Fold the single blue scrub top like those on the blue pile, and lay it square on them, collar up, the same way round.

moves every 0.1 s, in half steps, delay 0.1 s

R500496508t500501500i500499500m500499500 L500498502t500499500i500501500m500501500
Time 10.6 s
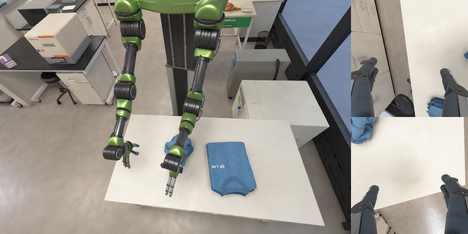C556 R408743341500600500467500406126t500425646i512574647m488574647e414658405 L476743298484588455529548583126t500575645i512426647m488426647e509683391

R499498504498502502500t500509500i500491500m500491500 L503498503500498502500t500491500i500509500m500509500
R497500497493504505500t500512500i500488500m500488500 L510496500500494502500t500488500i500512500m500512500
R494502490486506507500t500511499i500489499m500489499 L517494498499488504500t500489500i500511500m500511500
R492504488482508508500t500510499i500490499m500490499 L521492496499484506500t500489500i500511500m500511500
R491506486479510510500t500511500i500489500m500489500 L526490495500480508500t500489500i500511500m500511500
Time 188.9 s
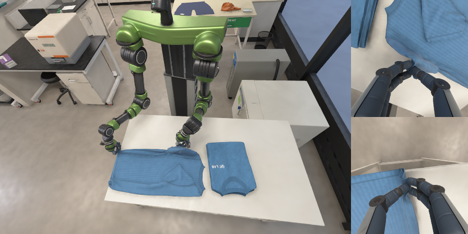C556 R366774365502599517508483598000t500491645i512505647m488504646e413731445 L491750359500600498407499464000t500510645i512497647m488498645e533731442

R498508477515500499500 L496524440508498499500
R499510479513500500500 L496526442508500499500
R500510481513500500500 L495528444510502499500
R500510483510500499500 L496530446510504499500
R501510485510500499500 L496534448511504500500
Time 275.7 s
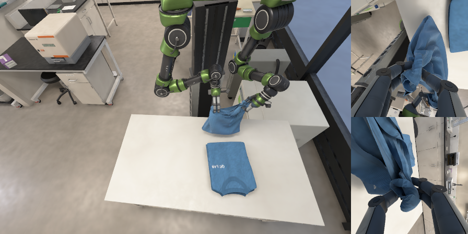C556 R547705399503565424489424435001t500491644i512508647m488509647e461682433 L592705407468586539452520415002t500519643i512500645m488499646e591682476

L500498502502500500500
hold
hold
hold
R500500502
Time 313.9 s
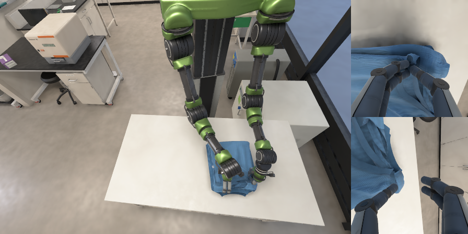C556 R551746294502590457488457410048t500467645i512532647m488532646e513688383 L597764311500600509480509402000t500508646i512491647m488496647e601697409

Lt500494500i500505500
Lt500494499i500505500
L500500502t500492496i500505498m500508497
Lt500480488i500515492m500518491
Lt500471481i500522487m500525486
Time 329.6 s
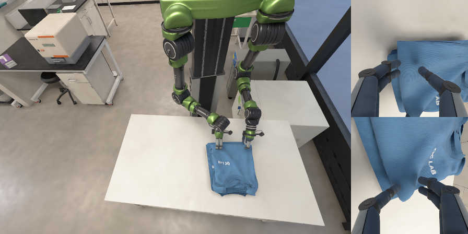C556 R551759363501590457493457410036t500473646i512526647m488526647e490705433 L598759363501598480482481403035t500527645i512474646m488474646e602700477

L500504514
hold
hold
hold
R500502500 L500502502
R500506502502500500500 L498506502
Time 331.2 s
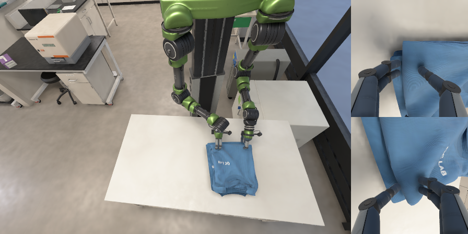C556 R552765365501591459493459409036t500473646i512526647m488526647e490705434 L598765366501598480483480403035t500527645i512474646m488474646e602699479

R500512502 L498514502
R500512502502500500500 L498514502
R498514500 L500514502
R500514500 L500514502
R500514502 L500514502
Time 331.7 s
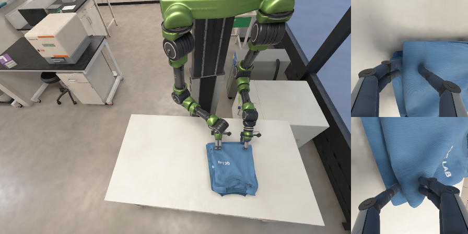C556 R552767365502592460493460408036t500473646i512526647m488526647e490705434 L598768366501598480483480403035t500527645i512474646m488474646e602700478

R500512502502500500500 L500514502
R498512502 L500514502
R498514502t500499500 L500514502
R500500502 L500500502
hold
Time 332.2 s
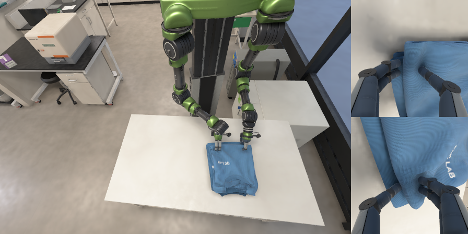C556 R552770365502592461493461408034t500475645i512526647m488526647e491705433 L598771366501598480483480404036t500527645i512474646m488474646e602700478

Rt500497501
Rt500499500
R498498502
hold
hold
hold
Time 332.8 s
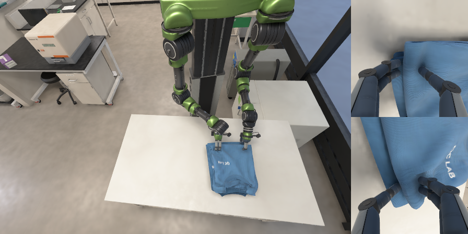C556 R552769365502592461493461408035t500473645i512526647m488526647e491705433 L598770366501598480483480403036t500527645i512474646m488474646e602700478

R500500500
hold
hold
Rt500499501 Lt500500501
hold
hold
hold
Lt500499500
hold
Rt500498500
hold
Lt500500499
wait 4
Rt500499500 Lt500499500
hold
hold
Rt500503500i500496500m500496500 L498502500t500496500i500504500m500503500
Rt500505500i500495500m500495500 L498506500m500504500
Ri500495500m500495500 L498508502t500496500i500504500
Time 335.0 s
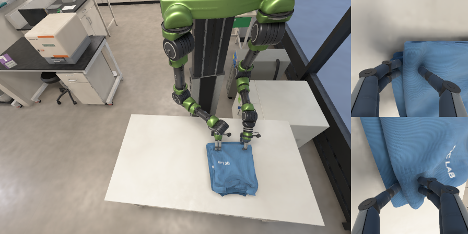C556 R552769365502592461493461408033t500474645i512524647m488524647e491705433 L598770366501598480483480404032t500525645i512476646m488475646e602700478

R498502502t500505500i500495500m500495500 L500508502t500496500i500504500m500504500
Rt500505500i500495500m500495500 Lt500496500i500504500m500504500
R498504502t500505500i500495500m500495500 Lt500495500i500504500
R500504500t500505500i500495500m500495500 Lt500495500i500504500m500504501
R500504500t500505500i500494500m500495500 Lt500499500i500504500
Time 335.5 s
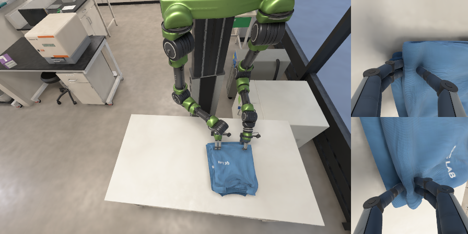C556 R552770365502592461493461408019t500482646i512517647m488518647e491705433 L598771365501598479483480404024t500522646i512481646m488480646e602700478

Rt500505500i500494500m500494500 Lt500501500i500504500m500504500
Rt500505500i500494500m500494500 L499506504i500505500m500505500
Rt500506500i500493500m500494500 Li500505500m500505500
Rt500506499i500493499m500493499 Li500505500m500505500
Rt500506500i500492499m500492499 Li500505500m500505500
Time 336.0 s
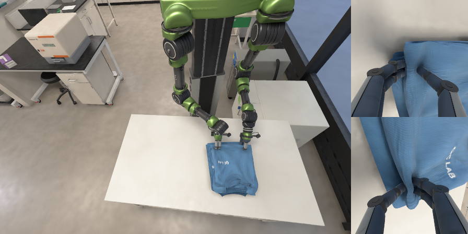C556 R552770365502592461493461408007t500487646i512511648m488512648e491705433 L598771366501598479483480404020t500524646i512486647m488486647e602700478

Rt500502499i500491498 Li500505500m500506500
Rt500503498i500495498m500496498 Li500506500m500506500
Rt500511496i500490496m500491496 Li500506500m500506500
Rt500517493i500487494m500487494 Li500506499m500507499
Rt500520491i500483492m500484493 Li500507499m500507499
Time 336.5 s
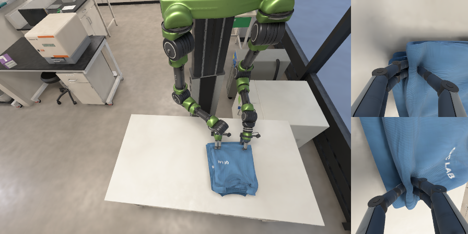C556 R552770365502592461493461408005t500488646i512509648m488510648e491705433 L598771365501598479483479404014t500524646i512492647m488492647e602700478

Lm500506500
Li500504500m500503500
Lt500492498i500505498m500505498
Lt500485496i500510495m500509495
Lt500481493i500513493m500512493
hold
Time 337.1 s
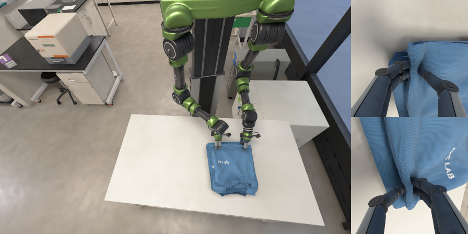C556 R552770365502592461493461408004t500488646i512509648m488510648e491705433 L598771365501598479483479404008t500523645i512497647m488498647e602700478

Lt500484494
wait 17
R497502504 L499502506500500502500
R495500505 L497500508
R493496509 L495498509
R490494511 L492494511500500502500
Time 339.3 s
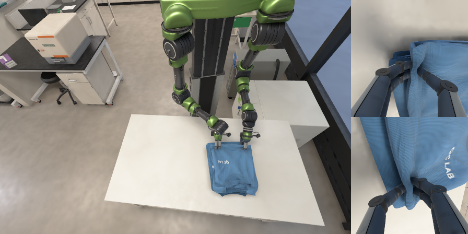C556 R552770365502592461493461408004t500488646i512509648m488510648e490705433 L598771366500598478483479404005t500521644i512498646m488499646e602700479

R490492515 L492492515499502504500
R488492516 L490490517
R488492516 L489490519499500504500
R488494516 L489492519499500504500
R490496517498500500500 L491496519497500504500
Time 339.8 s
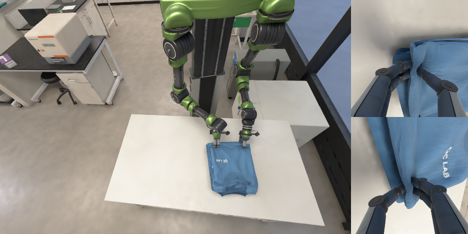C556 R549768368502592461493461408004t500488646i512509648m488509647e488705436 L596769369498598478483478404005t500520644i512498646m488499646e602699481

R491498519498498502500 L491498519497502504500
R491500519 L491500521497502504500
R489502521498498502500 L491500523497502504500
R489502519496498499500 L491500523497500504500
R491500519496498499500 L491500523495500503500
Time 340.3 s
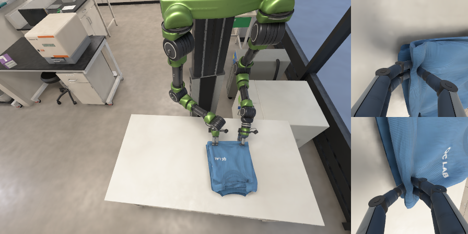C556 R547768372501592460494460409004t500488646i512509648m488509647e485704438 L594769373495597476483476404005t500520644i512498646m488499646e603697486

R491500519 L491500523497500504500
R491502521498498502500 L493500523497502504500
R493502519 L493502521497502504500
R495504520498498502500 L495504522
R496504518 L495504522
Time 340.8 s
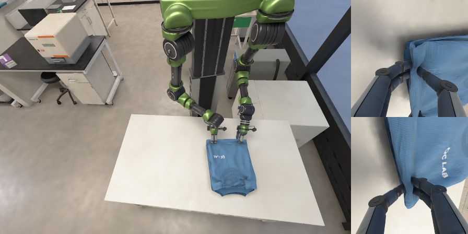C556 R546768375502591458496458409003t500488646i512509648m488509647e482704441 L593769377492596475483474405005t500520644i512498646m488499646e603695490

R495506520 L495506522
R496506518 L495506520
R496508516 L498508518
R496508512 L498506514
R499508510 L498506512
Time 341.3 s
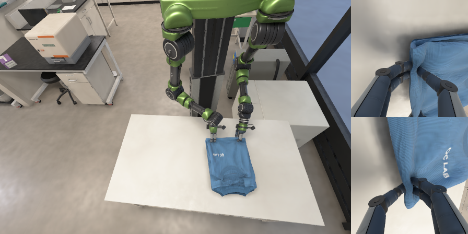C556 R545770379501590457496457410004t500488646i512509648m488509647e479703443 L592770381492596474483473405005t500521644i512498646m488499646e604693493

L499504508
hold
hold
R498500502
hold
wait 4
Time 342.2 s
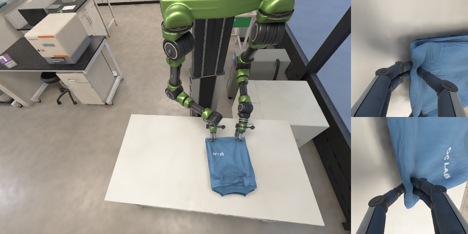C556 R545770380501590457496457410004t500488646i512509648m488509647e479703443 L592771382492596474483473405005t500521644i512498646m488499646e604692494

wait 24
R500500502 L500500502
Rt500513494i500489495m500490495 L499498504t500488496i500504497m500505497
R499498504t500499498i500503498m500503498 Lt500497499i500490500m500490500
R499498504t500487499i500515498m500514499 L499498506t500505501i500478501m500478501
R499496506t500484500i500517499m500516500 L499496504t500507501i500478501m500478501
R499496504t500486500i500515500m500516500 L499496504t500508501i500483500m500483500
R499494504t500494500i500507500m500507500 L500496502t500506501i500493500m500492500
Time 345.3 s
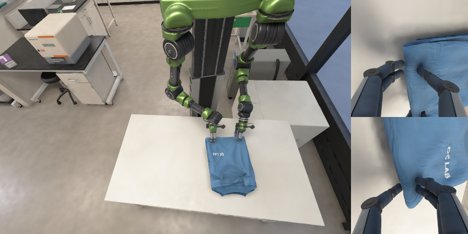C556 R545770380501591458496458410029t500476645i512522646m488522647e478703443 L592771383492596474483473405029t500525645i512478646m488478647e605692495

Rt500499500i500502500m500502500 L499496504m500498500
R500496502 L499496504
R499496504t500504499i500496499m500496499 L499496504
R501496504t500508498i500493499m500493499 L499496504
R501496504t500509497i500492498m500493498 Lt500499500
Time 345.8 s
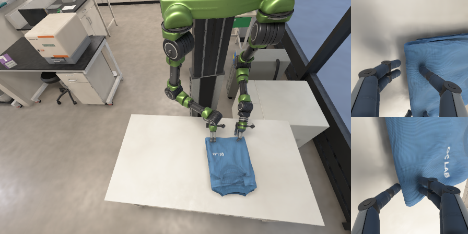C556 R545769381501591458496458409033t500475645i512525646m488525646e478703444 L592770384492596474483473405038t500529646i512474646m488474647e605691496

Rt500506499i500495499m500495499 Lt500498500
R500498502t500502500i500498500m500498500
Rt500499501i500500501m500500501
Rt500498501
Rt500498501i500501501
hold
Rt500499501
Rt500499501m500501501
hold
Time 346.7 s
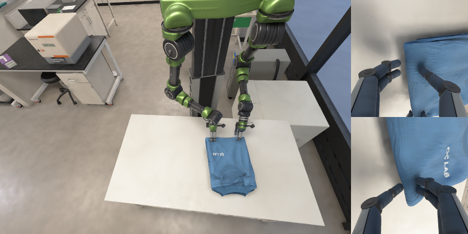C556 R545769381501591458496458410025t500478645i512520646m488521647e477703444 L592770384492596474483473405036t500527646i512474646m488474647e605691496

hold
hold
Rm500499500
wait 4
R499488504 L499488504
R499478506 L499476508
R499466508 L499464510
R497462508t500496500i500504500m500504500 L497460508
R497458504t500495500i500506500m500506500 L498456502500498498500
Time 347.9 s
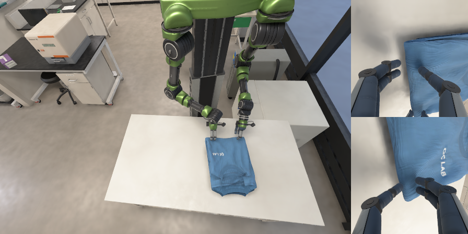C556 R545765382502591457496458410025t500478645i512520646m488520647e477703444 L592766385492596474483473405036t500527646i512474646m488474647e605690497

R499456496m500505500 L499454494
R499454478 L501450476503498496500
R500454458 L502452456505498497500
R500462443 L505460438505498497500
R501474436 L506472430505498497500
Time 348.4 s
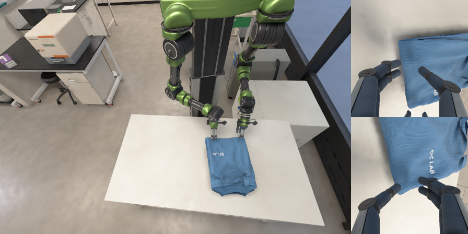C556 R545756379502591458496458409035t500473645i512526646m488526647e478703444 L592756381494597475484475405036t500527646i512474646m488474647e606691497

R501488434500500500500 L506484430505500497500
R501494434 L504492430503500496500
R499498435498502500500 L501496432501500496500
R499498435 L502498430501500496500
R499500433496502497500 L502500430
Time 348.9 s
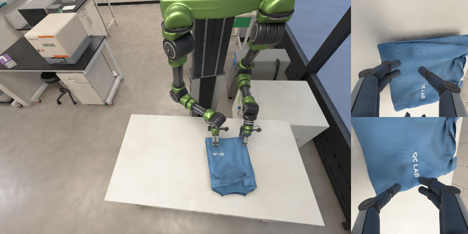C556 R545753365502591458496458410035t500473645i512526646m488526647e487705438 L593753366497597478484477404036t500527646i512474646m488474647e604698483

R499500431 L502500428501500496500
R498500429 L502500426
R498498429498502500500 L504498426501500496500
R497498431498502500500 L504498426
R497500431 L504498426
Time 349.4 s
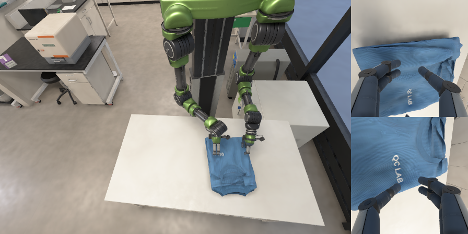C556 R545753349502590456495457410035t500473645i512526646m488526647e493705430 L594753350499598478483479404036t500527646i512474646m488474647e603703467

R499500433496502499500 L504498428500500498500
R499500433 L504498428
R499500435498502500500 L504500430500498498500
R499502437 L504502430500498498500
R500508439504500501500 L503506432
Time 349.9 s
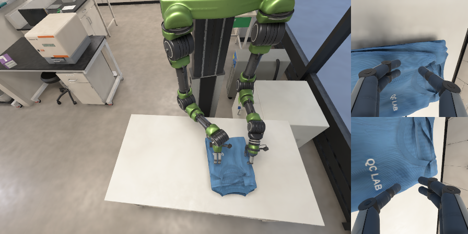C556 R545754335502589455493455411035t500473645i512526646m488526647e499704420 L595754334500598479483479404036t500527646i512474646m488474647e602705451

R500512439504500501500 L503512432
R500516443504500499500 L503516438
R499518449504500499500 L502518442
R500518456 L503518450
R501516462502500500500 L502516456
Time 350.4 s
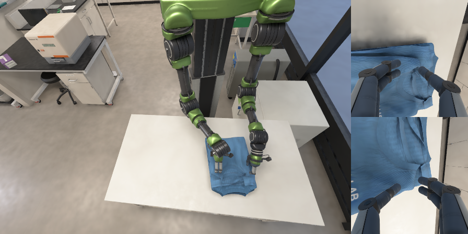C556 R545757323502591458493458409035t500473645i512526646m488526647e504701409 L595757320501598479484480403036t500527646i512474646m488474647e601704437

R500514470502500500500 L503514464
R499510476 L502510472
L500506484
R499502494
hold
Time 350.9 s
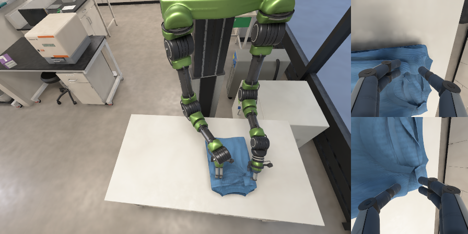C556 R545760317502591459493460409035t500473645i512526646m488526647e506699402 L596760313501598479484480403036t500527646i512474646m488474647e601703429

R500498502 L500498502
hold
hold
hold
R500500502502500500500
R498500500504502501500
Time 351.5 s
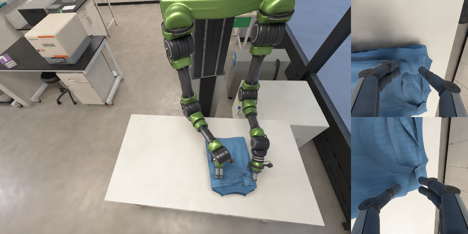C556 R545760316502591459493459409035t500473645i512526646m488526647e506699402 L596760313501598479484480403036t500527646i512474646m488474647e601703429

R498498500506502501500 L499500504502502500500
R498498498508502501500 L497500504504502501500
R498500498510502499500 L497502506506500501500
R496504497512502500500 L497502506506500499500
R496506497514502500500 L499504506506500499500
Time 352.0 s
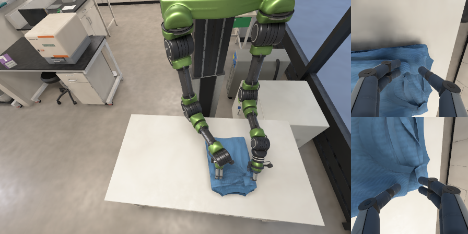C556 R545760316501593464492464407035t500473645i512526646m488526647e507698399 L596760314501598481483482403036t500527646i512474646m488474647e601703428

R496508497516502500500 L499506504508500499500
R498508500516502500500 L499508504508500501500
R498510498516502500500 L497510504508500501500
R498512500516502500500 L497512506506500501500
R498512500512502500500 L499512504506500501500
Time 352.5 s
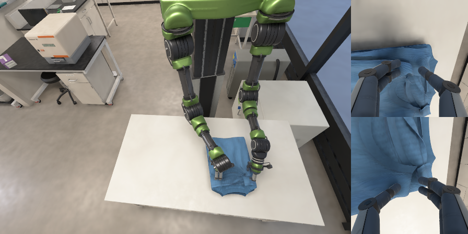C556 R544762315501597475491475404035t500473645i512526646m488526647e509695393 L595762315501599487483487402036t500527646i512474646m488474647e601703426

R498512502510502499500 L499512504
R500512502 L499512504
R500512502504500501500 L499512504502500500500
R500514502 L499512504
R500512502 L500512502
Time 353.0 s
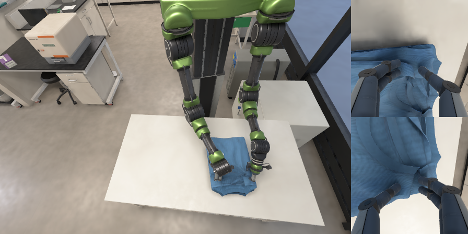C556 R544765315501598481490481402035t500473645i512526646m488526647e510692388 L595765315500599490483490402036t500527646i512474646m488474647e601702425

R500514502 L500512502
R500514502 L500512502
R500514502 L500512502
R498512502 L500512502
hold
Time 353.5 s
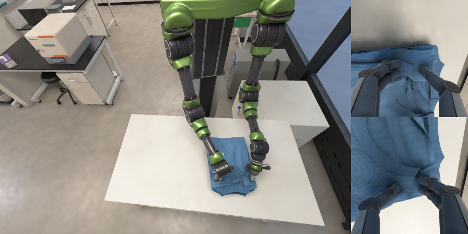C556 R544768315500598481490481402035t500474645i512526646m488526647e510692387 L595768315500599490483490402036t500527646i512474646m488474647e601702424

hold
R500498502t500499501 L500498502m500499500
hold
Rt500498501
Lm500498501
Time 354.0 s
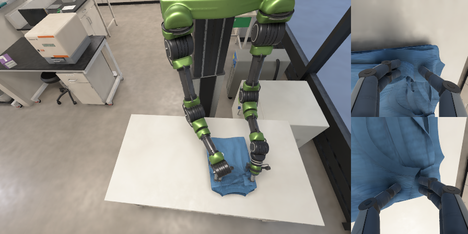C556 R544768315500598481490482402035t500473646i512526646m488526647e510692387 L595768315500599490483490402035t500527646i512474646m488475646e601702424

hold
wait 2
R498502500t500505500i500496500m500495500 L498500500t500494499i500504500m500504500
L498500498t500494500m500505500
R499502496t500505500i500496501m500495500 L499500496i500504500m500505500
Rt500505500i500496501m500495500 L499498494t500495500i500504500m500505500
